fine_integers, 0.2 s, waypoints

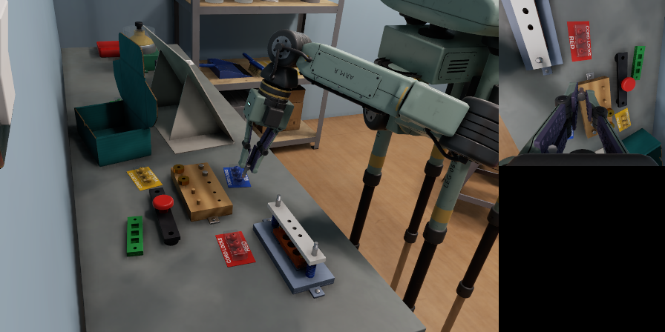R 613 45 157, 28 2 -96, 95 -15 28, 11. Base. Camera 920 764 611, -34 -79 -51, -93 35 7
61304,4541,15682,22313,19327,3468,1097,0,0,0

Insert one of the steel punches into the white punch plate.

59391,9304,15625,23109,19547,2957,0,-11,3,1
